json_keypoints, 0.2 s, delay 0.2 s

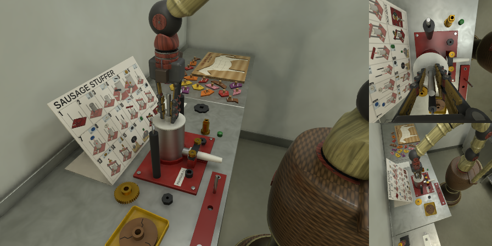R 548 160 181, -1 0 -100, -96 -27 1, 27. Camera 185 618 560, 45 -68 -58, -83 -56 2
{"arm": {"points": [549.1, 160.6, 300.9, 571.1, 166.8, 180.7, 525.7, 153.8, 181.0]}}

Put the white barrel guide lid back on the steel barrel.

{"arm": {"points": [548.9, 160.9, 297.9, 566.7, 165.8, 177.9, 530.6, 155.5, 178.0]}}
